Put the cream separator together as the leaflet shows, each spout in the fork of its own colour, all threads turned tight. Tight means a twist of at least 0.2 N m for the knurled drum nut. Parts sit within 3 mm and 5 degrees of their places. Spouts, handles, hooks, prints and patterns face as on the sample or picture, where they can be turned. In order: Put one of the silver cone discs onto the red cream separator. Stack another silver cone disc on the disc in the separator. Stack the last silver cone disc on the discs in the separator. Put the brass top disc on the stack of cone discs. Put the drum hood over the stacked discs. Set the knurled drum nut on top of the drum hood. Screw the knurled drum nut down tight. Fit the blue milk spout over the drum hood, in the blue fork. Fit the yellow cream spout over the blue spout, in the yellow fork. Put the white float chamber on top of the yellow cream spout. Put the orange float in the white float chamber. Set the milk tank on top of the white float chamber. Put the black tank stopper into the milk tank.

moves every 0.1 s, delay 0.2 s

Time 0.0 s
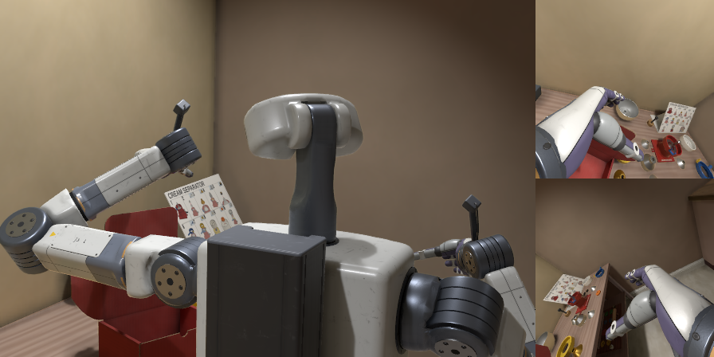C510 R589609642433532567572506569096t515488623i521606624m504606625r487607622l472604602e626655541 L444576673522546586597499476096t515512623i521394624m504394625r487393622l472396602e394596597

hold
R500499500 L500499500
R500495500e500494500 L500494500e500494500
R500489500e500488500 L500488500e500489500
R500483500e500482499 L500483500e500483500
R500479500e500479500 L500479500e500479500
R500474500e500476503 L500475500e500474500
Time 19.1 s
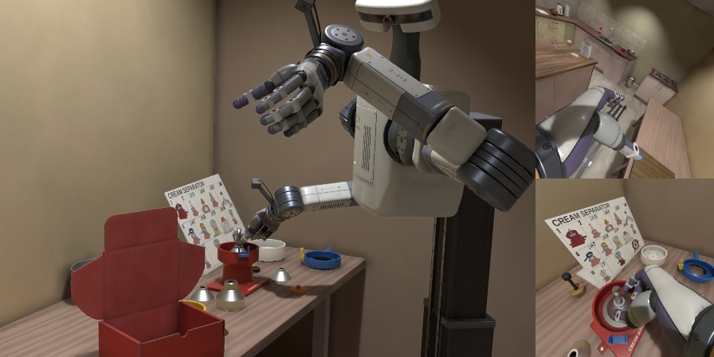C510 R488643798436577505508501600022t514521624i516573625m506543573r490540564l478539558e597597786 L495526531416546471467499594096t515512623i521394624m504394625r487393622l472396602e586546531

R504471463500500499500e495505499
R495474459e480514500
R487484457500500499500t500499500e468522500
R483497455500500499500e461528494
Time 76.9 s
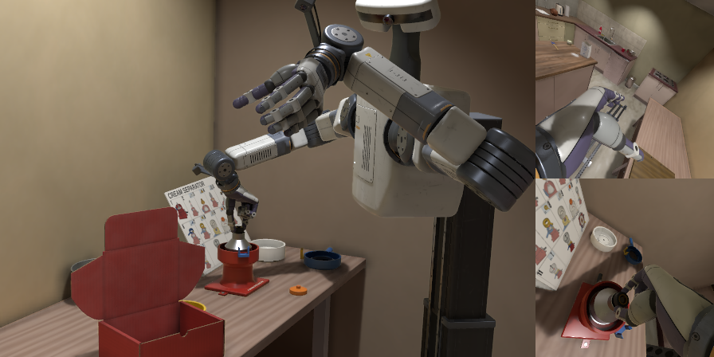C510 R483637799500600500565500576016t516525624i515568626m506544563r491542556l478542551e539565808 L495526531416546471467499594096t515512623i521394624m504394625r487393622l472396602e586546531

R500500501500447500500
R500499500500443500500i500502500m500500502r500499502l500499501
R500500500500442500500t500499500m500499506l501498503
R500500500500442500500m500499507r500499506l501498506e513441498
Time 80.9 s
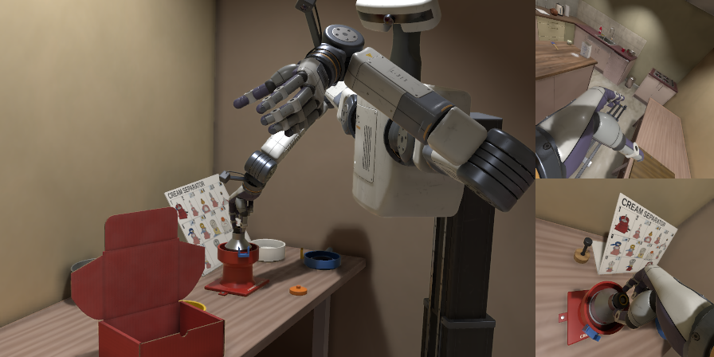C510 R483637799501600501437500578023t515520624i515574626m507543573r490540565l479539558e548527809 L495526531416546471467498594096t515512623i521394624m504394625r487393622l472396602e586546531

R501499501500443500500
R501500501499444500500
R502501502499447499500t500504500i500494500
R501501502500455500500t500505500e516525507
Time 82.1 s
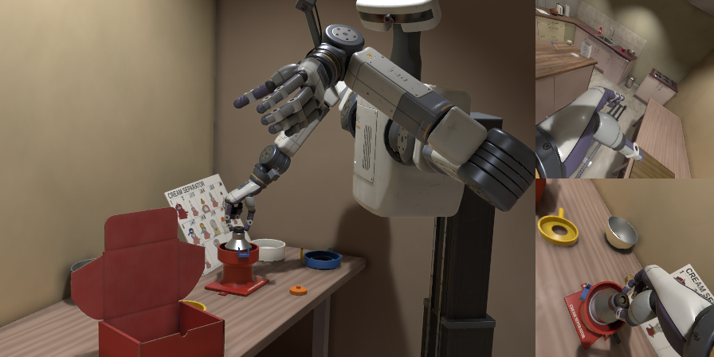C510 R483637799500600500400500505015t514525624i515567625m506544573r490540565l479539559e552522808 L496526531416546471467499594096t515512623i521394624m504394625r487393622l472396602e586546531

R500500500501558500500m500500497r500500497l501500498
R501500500501557500500i501488497m500500497l500500498
R501500499500557499500m500500497r500500497l500500498
R500500499500558499500
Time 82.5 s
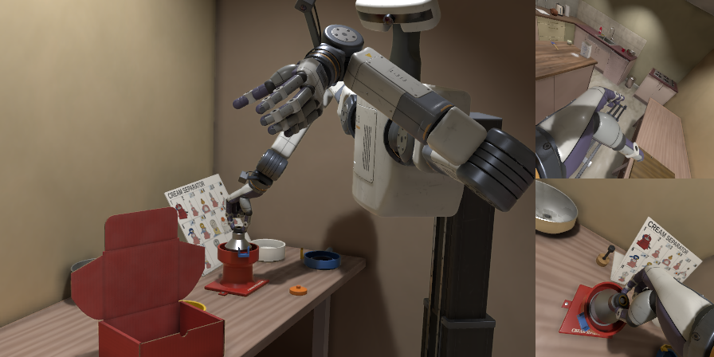C510 R483637799499600500428499570015t514525624i516565625m506544569r490540562l479540555e548526809 L495526531416546471467499594096t515512623i521394624m504394625r487393622l472396602e586546531

R500500499500558499500t502514497i502486496m500500497r500501497l500501498
R500500499500559500500
R500500499500557500500t502511498i502489497
R500500499500547500500t500504499i500496499m500500501r500500501
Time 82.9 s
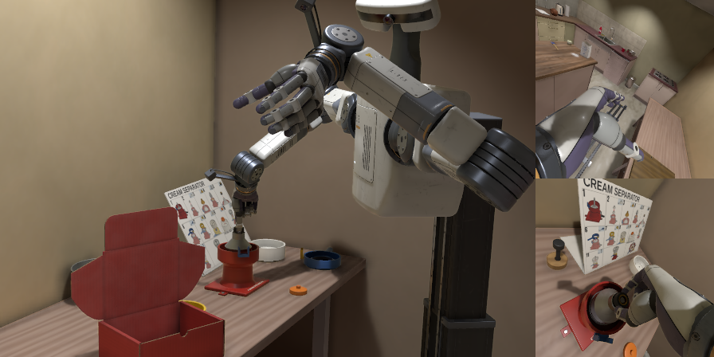C510 R483637799500600500503500600014t515526624i515566625m506544566r491540559l479540553e544549811 L495526531416546471467499594096t515512623i521394624m504394625r487393622l472396602e586546531

R500500498500535499500t500499500i500501500r500499501l500499501
R500500499500520499500t500497500i500503500
R500500499500508500500t500495500i500504500m500500501
hold
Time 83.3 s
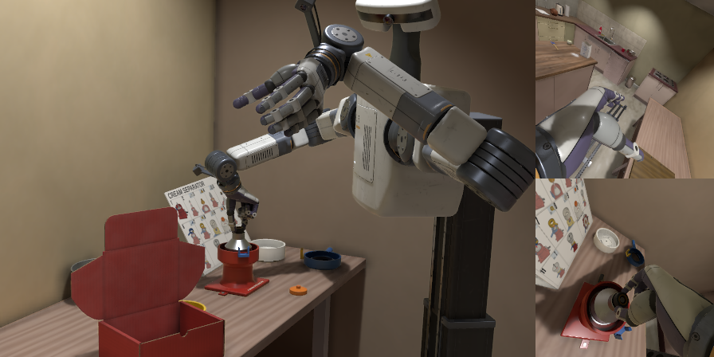C510 R483637799501600500567499574016t515525624i515568626m506544566r491540558l479540553e538566807 L495526531416546471467499594096t515512623i521394624m504394625r487393622l472396602e586546531

Rt500498500i500503500r500500501
Ri500502500m500500504r500500503l500500502
R499500500500494500500m500500506r500500504
R500500500500484500500t500499500m500500506r500500502l500500504
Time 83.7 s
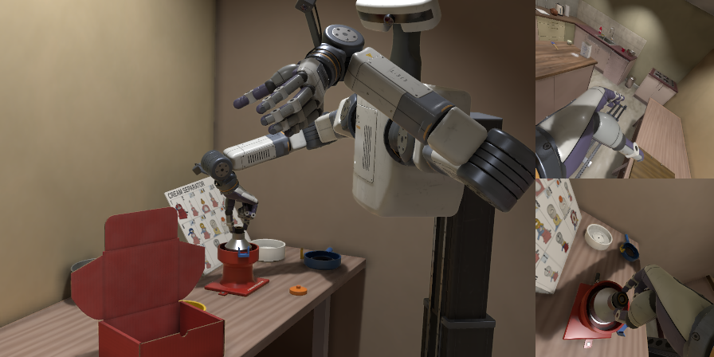C510 R483637799500600500570500571022t515521624i515572625m506544567r491540559l478539553e538566807 L495526531416546471467498594096t515512623i521394624m504394625r487393622l472396602e586546531

R500500501500470500500m500500502r500500502
R500499501500456500500m500500502r499500502l500500503
R501499500500446500500
R501499500500443500500r500500502l501500502
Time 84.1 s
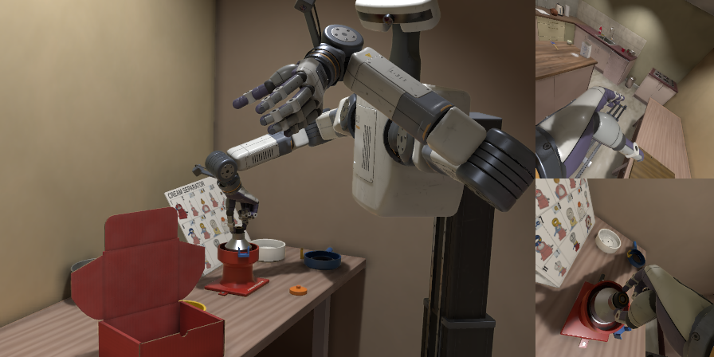C510 R483637799500600500552500585023t515521624i515573625m506544573r491540562l478539557e540562808 L495526531416546471467499594096t515512623i521394624m504394625r487393622l472396602e586546531

R500500500500443500500m500500501r500500502
R499500500499443500500
R499499499499442500500
R499499499499443500500
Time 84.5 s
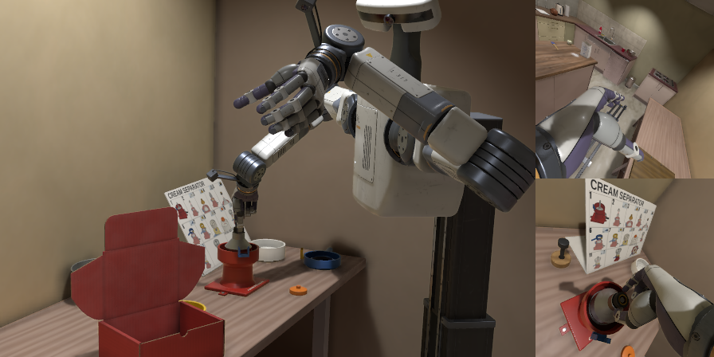C510 R483637799500600501476499597023t515520624i515573625m506543574r490540565l479539559e546541811 L495526531416546471467499594096t515512623i521394624m504394625r487393622l472396602e586546531

R500499500499444501500
R500499501499443501500
R501500501500444500500
R502501502500445499500
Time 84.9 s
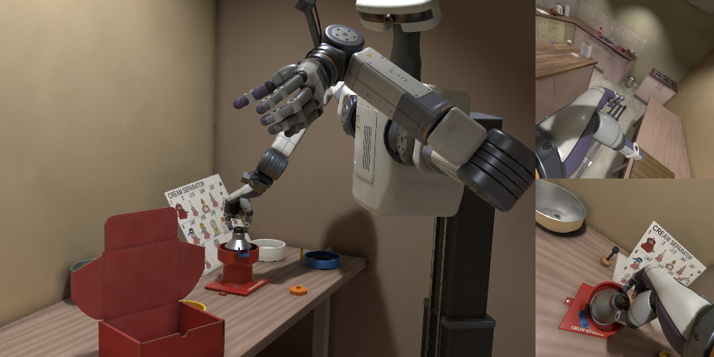C510 R482637799500600500408500538023t515520624i515573625m506543574r490540566l479539560e550521808 L495526531416546471467498594096t515512623i521394624m504394625r487393622l472396602e586546531

R501501502499449500500t500504500i500495500e523525508
R500500501499459500500
R498499500499476501500t500504500i500495500
R499500500500501500500t500503500i500494500
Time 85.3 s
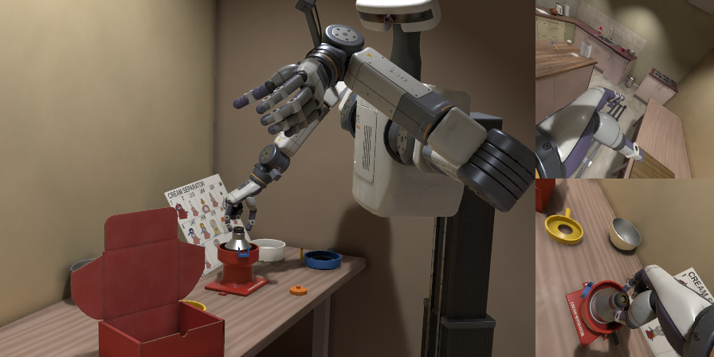C510 R483637799501600500407501464020t515522624i515571626m506543574r490540566l479539560e558528810 L495526531416546471467498594096t515512623i521394624m504394625r487393622l472396602e586546531

R499500499500525500500t500503501i500499500
R499499499500544500500t500504500
R499499500500553501500t501504499i500494498
R499500500500557501500t502509497i501488497m500500497r500501498l500500498
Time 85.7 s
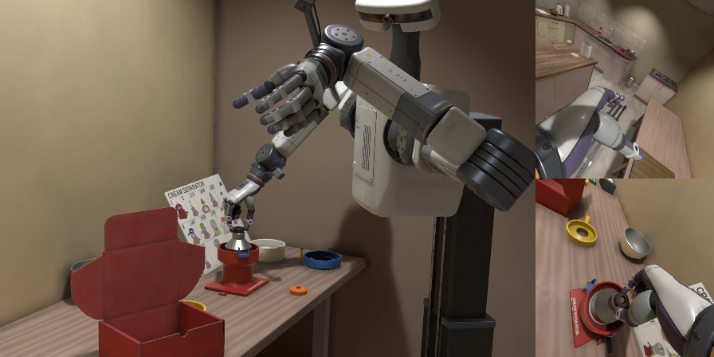C510 R483637799501600500404501473016t514524625i515568626m506543574r490540566l479539560e556525809 L495526531416546471467499594096t515512623i521394624m504394625r487393622l472396602e586546531

R499501500500554500500m500500498r500500498e480500498
R500501500500543499500t501505499i500496499r500500499
R501500499500525499500t501499500i500504500m500500501r500500501l500500501
R501500499500500500500t501496500i500507500m500500502r500500502
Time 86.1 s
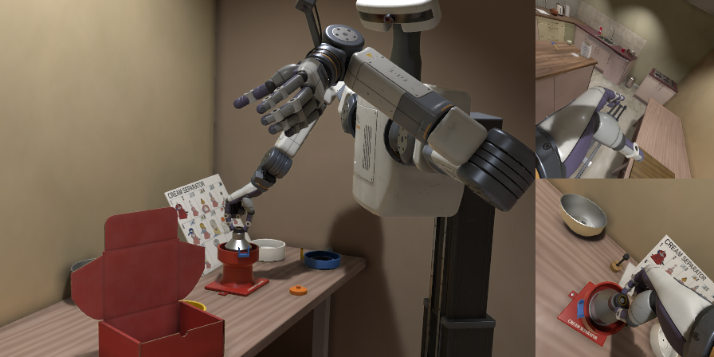C510 R482637799500600500409500541015t514524624i515566625m506543572r490540564l479539558e550522808 L495526531416546471467499594096t515512623i521394624m504394625r487393622l472396602e586546531

R500500500500476500500t501495500i500507500
R499499500500458501500l500500501
R499499500500447500500t500499500i500502500
R502501500500445499500
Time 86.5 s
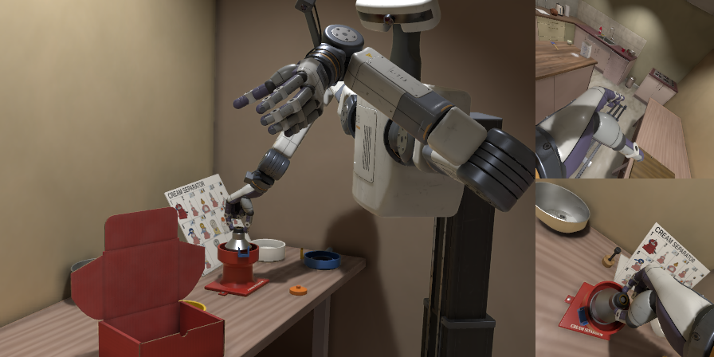C510 R482637799500600500408500539023t515521624i515573625m506543574r490540566l479539559e551521808 L495526531416546471467499594096t515512623i521394624m504394625r487393622l472396602e586546531

R503501501500447499500t500505500i500496500
R502501500500457500500
R500500500500470500500i500496500
R499500499499485500500t500503500i500496500
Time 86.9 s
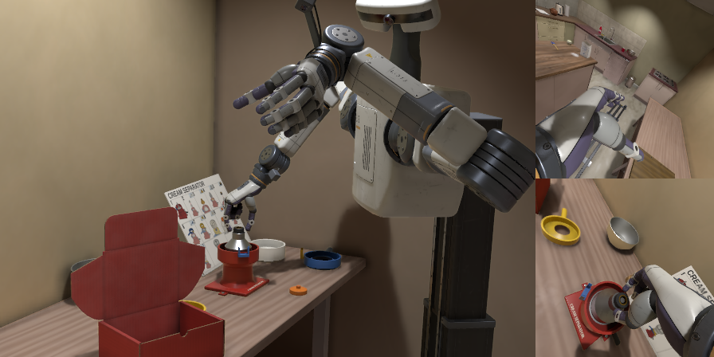C510 R483637799501600500404501473022t515521624i515573625m506543574r490540566l478539560e557526810 L495526531416546471467498594096t515512623i521394624m504394625r487393622l472396602e586546531

Rt500503500i500496500
Ri500496500
R500499500500500500500t500499500i500496500
Rt500502500i500498500
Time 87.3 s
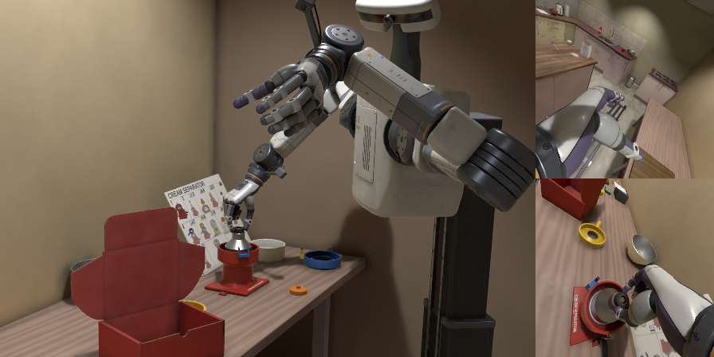C510 R483637799500600500415500447016t515525624i515569625m506543574r490540566l478539560e558531811 L495526531416546471467498594096t515512623i521394624m504394625r487393622l472396602e586546531

R500500500t501508498i501493498m500500499r500500499l501500499
R500500500500505500500t502521494i503481494m500500497r500500497l501500497
R500500500500512500500t503534487i505469486
R500500500500520500500t505539482i506463481m500500497r500500497
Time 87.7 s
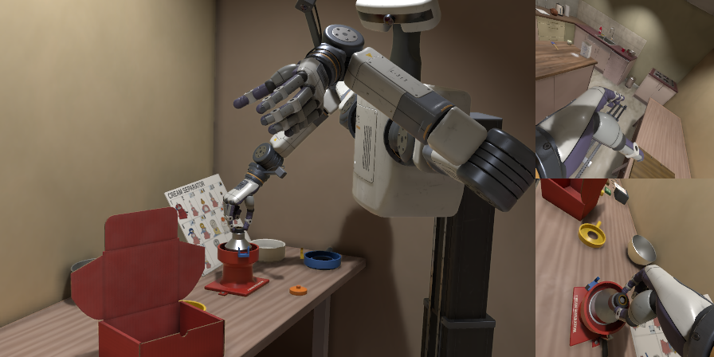C510 R483637799500600500415500447015t515525624i515567626m506543574r490540566l479539560e558531811 L495526531416546471467499594096t515512623i521394624m504394625r487393622l472396602e586546531

R500500500500527500500m500500497r500500497l500500498
R500500500500530500500t506539482i506463481m500500497l501500498
R500500500500531500500m500500497r500500497l501501498
R500500500501528500500m500500497r500500497l500501498
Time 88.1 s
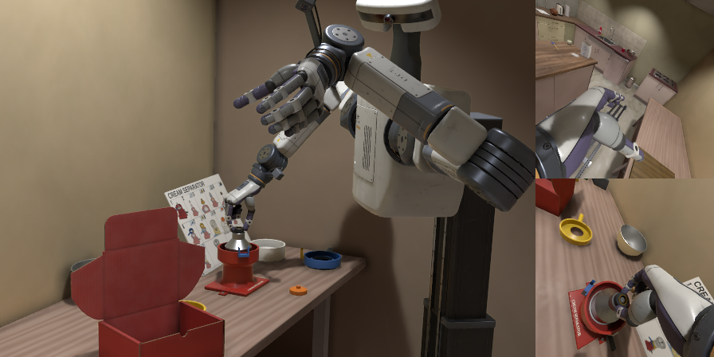C510 R483637799501600500403500477012t514527624i516566625m506544569r490540561l479539556e557525810 L495526531416546471467499594096t515512623i521394624m504394625r487393622l472396602e586546531

R500500500501523500500
R500500500500520500500m500500497r500501498l500500498
R500500500500519500500
R500500500500518500500m500501498l500501498
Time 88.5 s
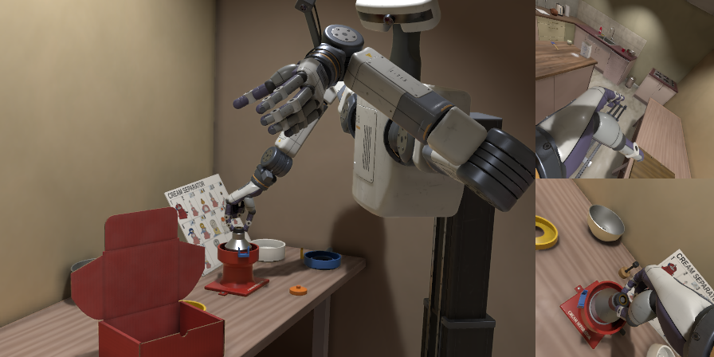C510 R483637799500600500401500515012t514527624i516566625m506544566r490540559l479540553e551521808 L495526531416546471467499594096t515512623i521394624m504394625r487393622l472396602e586546531

R500500500500519500500m500501498r499501499
R500500500500519500500
R500500500501519500500
R500500500501519500500r500501499
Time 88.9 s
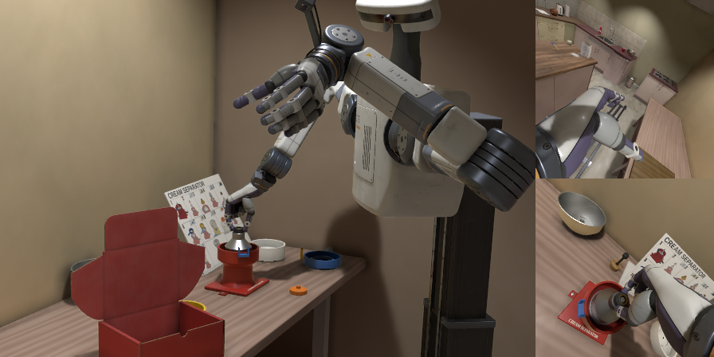C510 R483637799500600500407500538013t514527624i516566625m506544564r490541557l478541552e550521808 L495526531416546471467499594096t515512623i521394624m504394625r487393622l472396602e586546531

R500500500500519500500
R500500500500519500500
R500500500500519500500
R500500500500519500500
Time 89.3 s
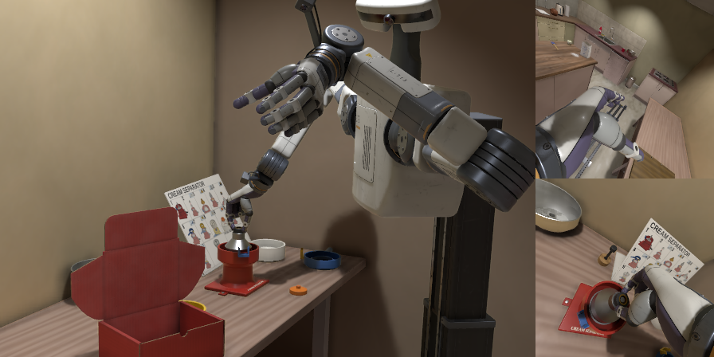C510 R483637799500600500421500562013t514528624i516566625m506545563r490542556l478541551e548525809 L495526531416546471467499594096t515512623i521394624m504394625r487393622l472396602e586546531

R500500500500519500500
R500500500500519500500
R500500500500519500500
R500500499500519500500t507539482r500501499
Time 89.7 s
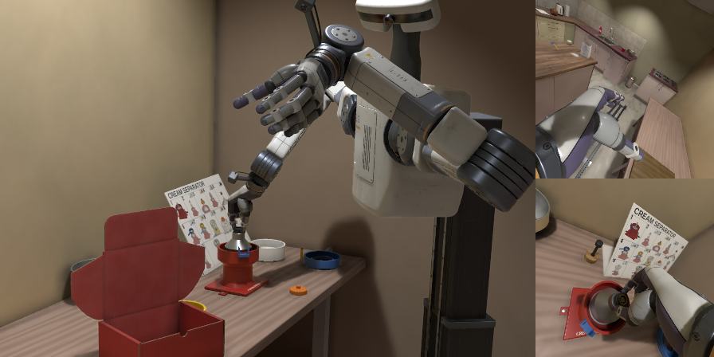C510 R483637799500600500444500583013t514528624i516566625m506545563r490542556l478541551e547532810 L495526531416546471467499594096t515512623i521394624m504394625r487393622l472396602e586546531

R500500499500519500500
R500499499500519500500
R500499499500519500500
R500500499500519500500
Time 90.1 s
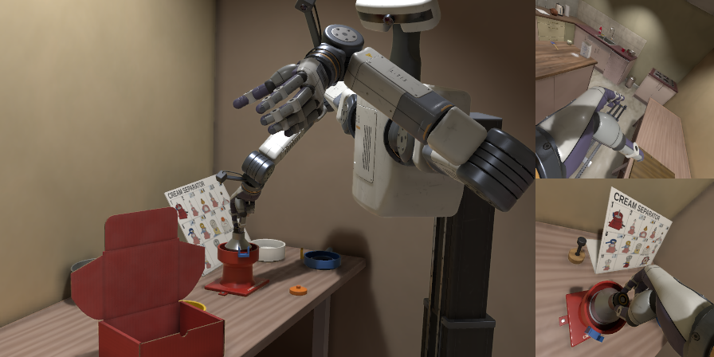C510 R483637799500600500469500595013t515528624i516566625m506545563r490543556l478541551e546540811 L495526531416546471467499594096t515512623i521394624m504394625r487393622l472396602e586546531

R500500499500519500500
R500499499500519500500
R501500499500519499500
R501500499500516499500
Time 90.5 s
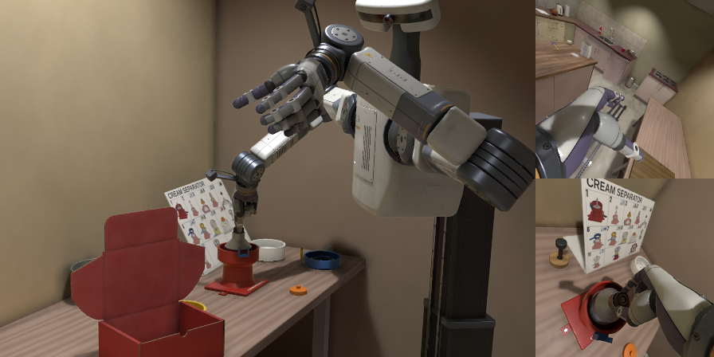C510 R483637799500600500493500600012t513528624i516566625m506545563r490543556l478541551e545546811 L495526531416546471467499594096t515512623i521394624m504394625r487393622l472396602e586546531

R501499499500511500500t512538482
R501499499501508500500
R501499499500507500500
R500500499500507500500
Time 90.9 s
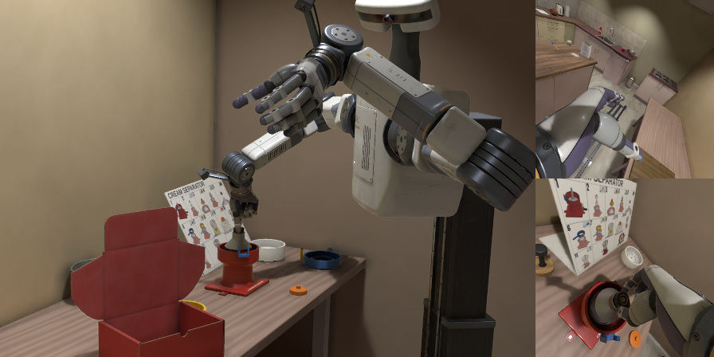C510 R483637799500600500516500599013t513528624i517566625m506545563r490543556l478541551e543553810 L495526531416546471467499594096t515512623i521394624m504394625r487393622l472396602e586546531

R500500499500506500500
R500499499500510500500
R500499499500515500500
R500500499500515500500
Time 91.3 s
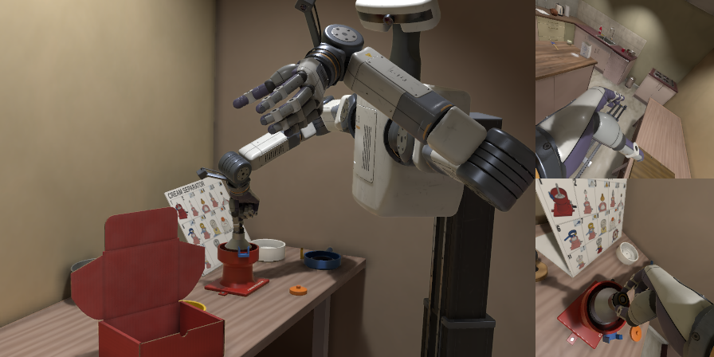C510 R483637799501600500526500597013t515528624i517566625m506545563r490543556l478541551e542556810 L495526531416546471467499594096t515512623i521394624m504394625r487393622l472396602e586546531

R500499499500511500500
R501499499500508500500t511539482i506463482
R501500499500507500500
R501499499500507500500
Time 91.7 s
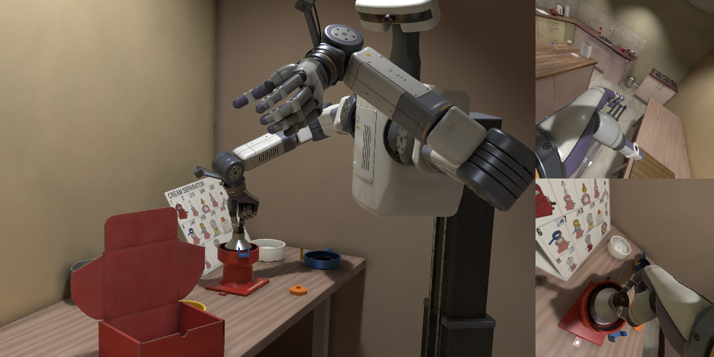C510 R483637799501600500542500591012t513528624i517566625m506545563r490543556l478541551e541560809 L495526531416546471467499594096t515512623i521394624m504394625r487393622l472396602e586546531

R501499499500498500500
hold
hold
hold
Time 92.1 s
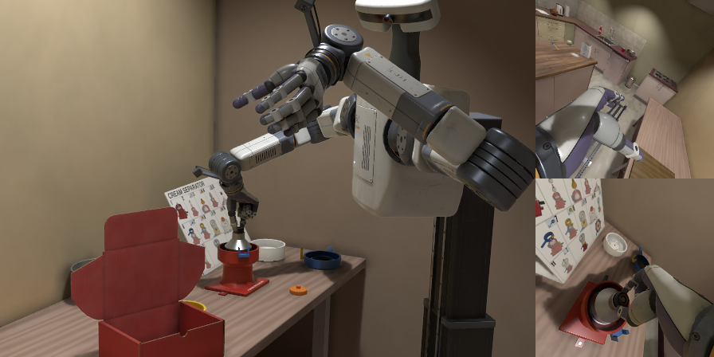C510 R483637799501600500546500589013t513528624i515566625m506545563r490543556l478541551e541561809 L495526531416546471467499594096t515512623i521394624m504394625r487393622l472396602e586546531

hold
R500499499500500500500
hold
Rt512539482
hold
R500500499500500500500t509530488i505471488
R501499499500494500500t503511497i501490497
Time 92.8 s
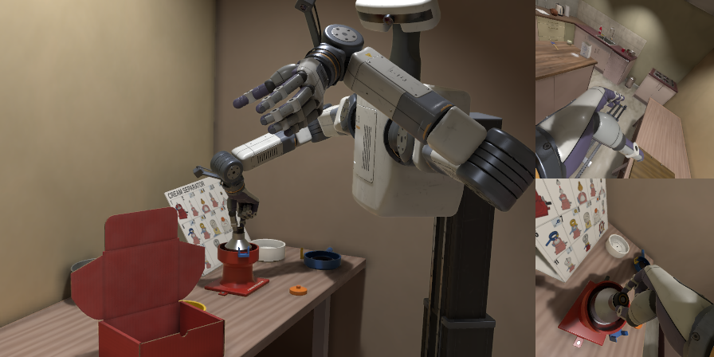C510 R483637799501600500544500590013t514528624i515566625m506545563r490543556l478541551e541560809 L495526531416546471467499594096t515512623i521394624m504394625r487393622l472396602e586546531

R501499499500488500500t500499500i500501500
R501500500500487500500t500497500i500503500
R500499500500488500500t499495500i500504500
R500499500500492500500t500490500i500508500m500499505r500498504l500500503
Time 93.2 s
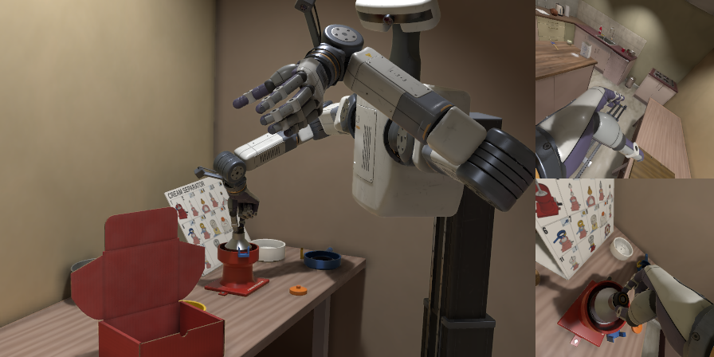C510 R483637799501600500534500594015t514526624i515569625m506545563r490543556l478541551e541558809 L495526531416546471467499594096t515512623i521394624m504394625r487393622l472396602e586546531

R500500500t501493500m500498507r500499504l500499503
Rt501497500i500502500m500498508r500498507l501498506
Rm500500506
Ri500498500m500501504r500500504l500500503
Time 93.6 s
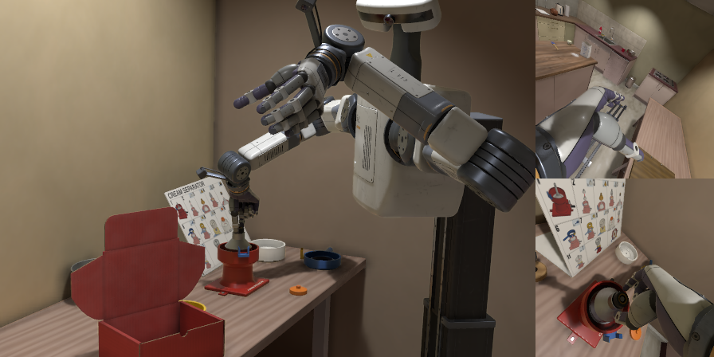C510 R483637799501600500525500597026t515518624i515577625m506543568r490541559l478541554e542555810 L495526531416546471467499594096t515512623i521394624m504394625r487393622l472396602e586546531

Rm500501503r500500502l500500502
Rr500500502l500500502e502504500
hold
Rr500500501e505509500
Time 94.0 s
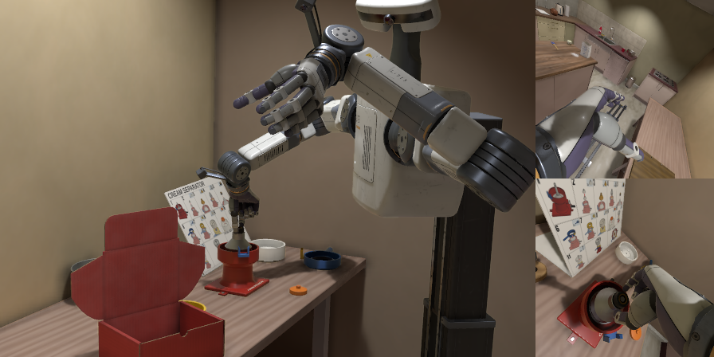C510 R483637799501600500525500597025t515519624i515575625m506543574r490541564l478540558e542555810 L495526531416546471467498594096t515512623i521394624m504394625r487393622l472396602e586546531

Rr500500501e505512499
Re508516499
Re508518498
Re510523497
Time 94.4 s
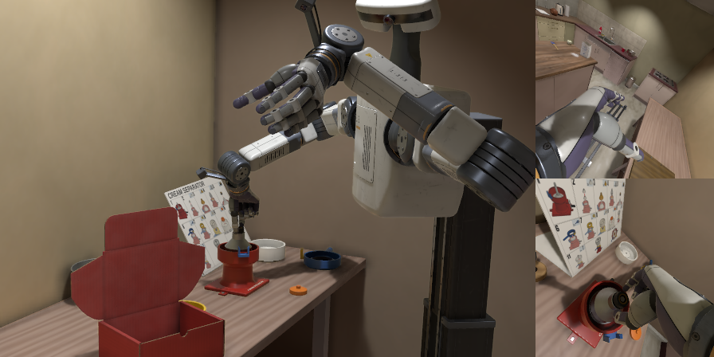C510 R483637799501600500525500597025t515519624i515575625m506543574r490540566l478539559e544559810 L495526531416546471467499594096t515512623i521394624m504394625r487393622l472396602e586546531

Re512529495
Re513535492
Re513536490
Re510533489
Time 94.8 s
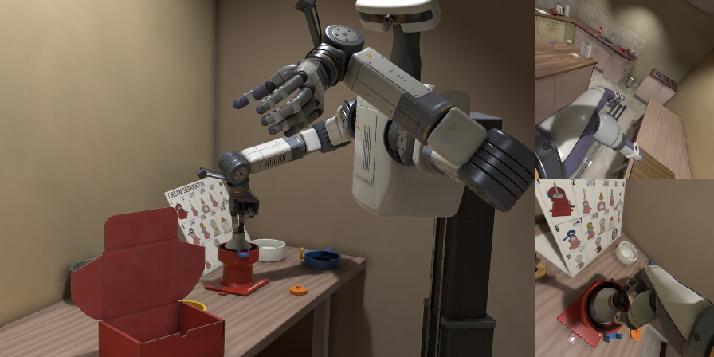C510 R483637799501600500525500597025t515519624i515575625m506543574r490540566l478539559e548568809 L495526531416546471467499594096t515512623i521394624m504394625r487393622l472396602e586546531

hold
hold
hold
Rt500498501i500502500
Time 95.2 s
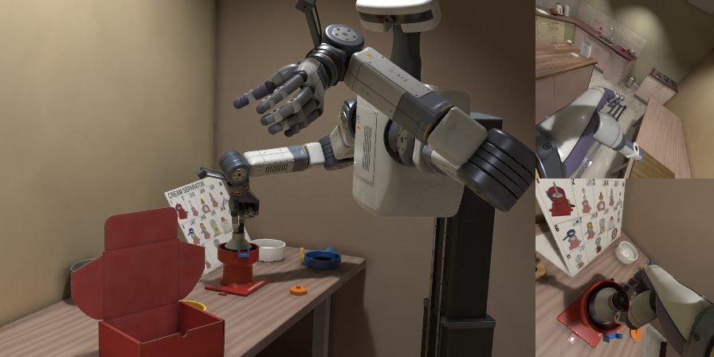C510 R483637799501600500525500597025t515519624i515575625m506543574r490540566l478539559e552580805 L495526531416546471467498594096t515512623i521394624m504394625r487393622l472396602e586546531

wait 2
R500493500e499493503
R500485500e497481507
R504475504501502501500e499465512
R510470508501503502500e505461512
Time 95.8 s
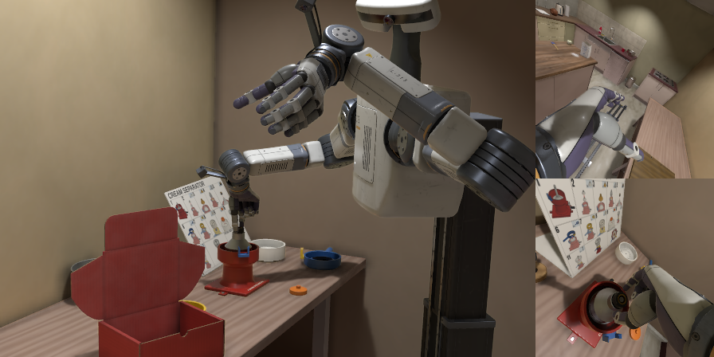C510 R483635799501600500525500597028t515517625i515576625m506543574r490540566l478539559e552579806 L495526531416546471467499594096t515512623i521394624m504394625r487393622l472396602e586546531

R520485515503506503500e522482507
R531508524505509505500e537510498
R539522531506512506500e548524492
R541526533506513506500e549525488
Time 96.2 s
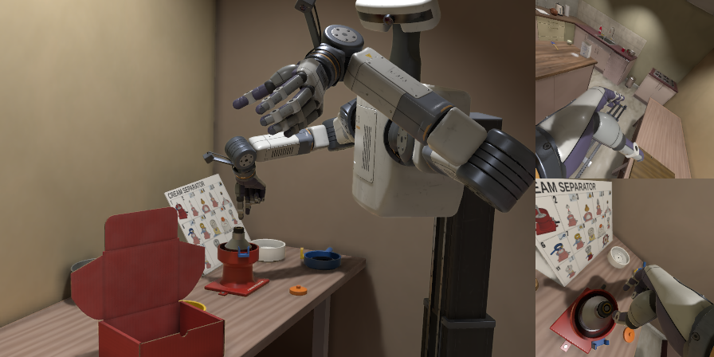C510 R488628804497600503531498595028t515517625i515577625m506543574r490540566l478539559e555567810 L495526531416546471467498594096t515512623i521394624m504394625r487393622l472396602e586546531

R540525532506512506500e546524484
R539526531507512506500e543520483
R539526530507512507500e538513484
R539526530507512507500e536514481
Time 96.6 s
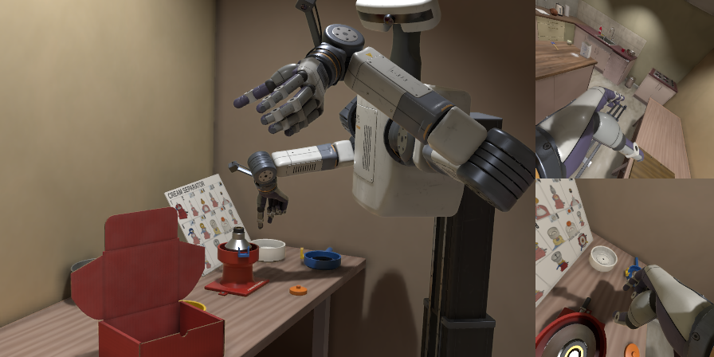C510 R506639820488598514550494587028t515517625i515577625m506543574r490540566l478539559e580579804 L495526531416546471467499594096t515512623i521394624m504394625r487393622l472396602e586546531

R539525531506512506500e534522475
R539526531506512506500e532530468
R539526530506512507500e527526470
R538526530507512507500e521520474
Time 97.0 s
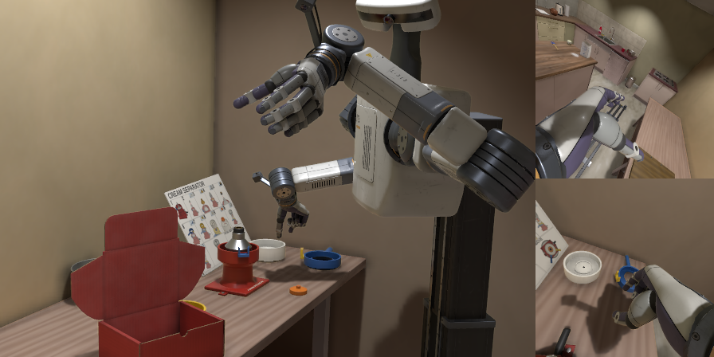C510 R522650834482595525565492576028t515517625i515577625m506543574r490540566l478539559e594588794 L495526531416546471467498594096t515512623i521394624m504394625r487393622l472396602e586546531

R538526530507512506500e515516478
R537526530506512506500e511518477
R536524529506511506500e506522475
R534523527506511506500
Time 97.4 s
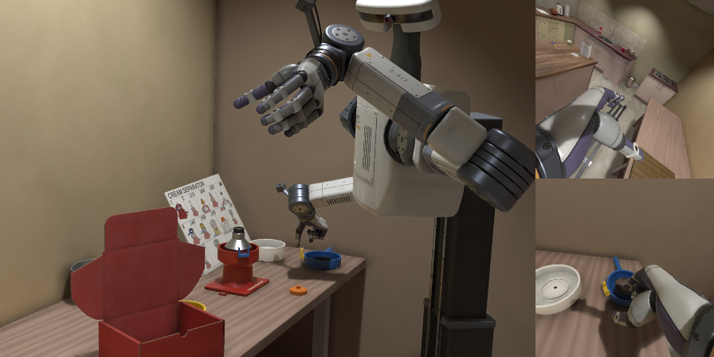C510 R538661847479591536577493563028t515517625i515577625m506543574r490540566l478539559e602595784 L495526531416546471467498594096t515512623i521394624m504394625r487393622l472396602e586546531

R527518521505509505500
R517512514503506503500
R508506507
hold
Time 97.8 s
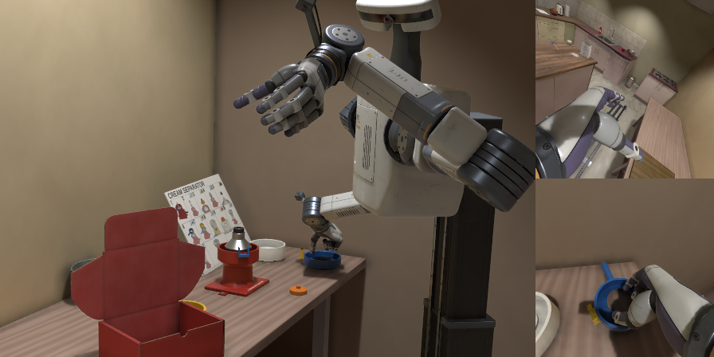C510 R548668856478587544585495553028t515517625i515577625m506543574r490540566l478539559e603600778 L495526531416546471467498594096t515512623i521394624m504394625r487393622l472396602e586546531

hold
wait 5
Ri500502500
Rt500490501i500513499m499503509r500500503
Rt499472498i502528496m498518529r499505523l501498510
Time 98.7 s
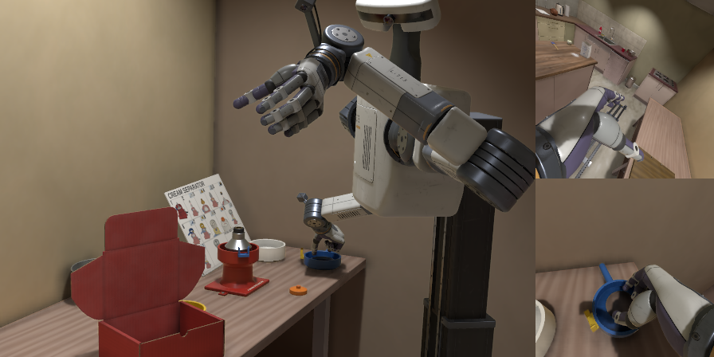C510 R550669857478587545585495552028t515517625i515577625m506543574r490540566l478539559e602601778 L495526531416546471467499594096t515512623i521394624m504394625r487393622l472396602e586546531

Rt499457489i505544486m497558539r496534546l498513537
Rt498461484i506539483m498580523r496576539l493553543
Rt501473483m500563505r495577517l490582515
Ri502510493r501556493l490570489
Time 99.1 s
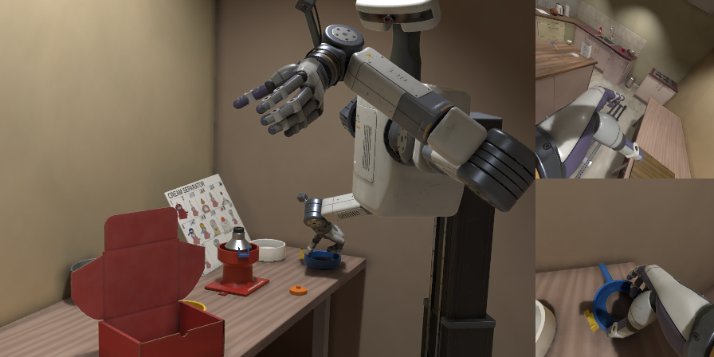C510 R550669857478587545585495552096t514483620i518613618m504579613r487557604l478542586e602601778 L495526531416546471467499594096t515512623i521394624m504394625r487393622l472396602e586546531

Rm501512495r502523490l497536479
Ri500501499m500506497r502510494l500511489
R500502500t500502502i500499501m500502500r501501500l502502498
R499506503t500507505i500496503m500497502
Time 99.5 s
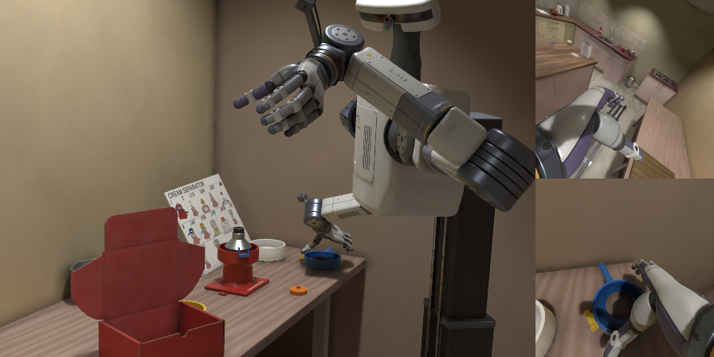C510 R550669857478587545585495552096t515464606i521630607m504629609r487629606l469623586e602601778 L495526531416546471467499594096t515512623i521394624m504394625r487393622l472396602e586546531

R498511505t500501501i500499501m500499500l501499501
R497514506501500500500t500508505i500495503m500497501
R498515505t500502503i500496504m500496504r500495504l502495505
R499513503m500497504l501495506e493504502
